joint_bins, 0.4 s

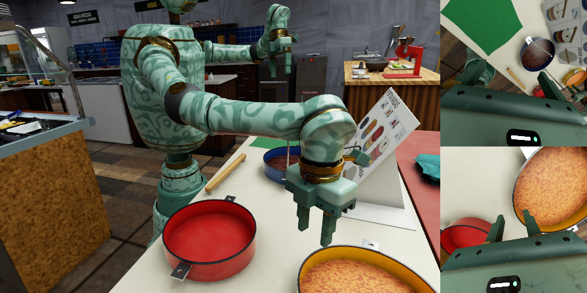R joints 60 57 -37 45 98 -110 -27, 482 -625 109, 0 1 -100, 66 -75 0, 40. L joints 87 20 -58 101 137 -136 -28, 457 43 321, 4 -21 -98, 41 -89 21, 110. Torso joints 340. Base. Camera 389 -1020 446, -17 91 -38, 99 15 -7

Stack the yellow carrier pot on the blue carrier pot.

125 121 128 115 119 142 115 93 128 128 128 128 128 128 128 255 128 128 128 128
